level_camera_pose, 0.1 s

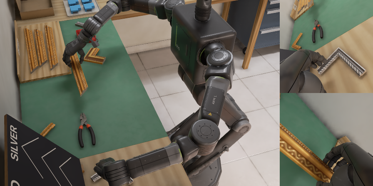R -329 998 1284, -7 99 10, -91 -2 -41, 40, tips 15 19 124, 22 74 125, 4 73 125, -13 69 122, -28 70 109. L -103 1036 637, 1 100 0, 45 0 -89, 93, tips 15 7 124, 21 -100 125, 4 -101 125, -13 -102 122, -28 -100 104. Base. Camera 1109, 0 69 73, 100 0 0
R418749571493599510409498459040t500500500i500500500m500500500r500500500l500500500 L474759409501600500545500411093t500500500i500500500m500500500r500500500l500500500 B500500500

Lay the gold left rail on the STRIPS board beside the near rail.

R418749571493599510409498459025t502538487i499475493m500488497r500497499 Ll500501500 B505455500
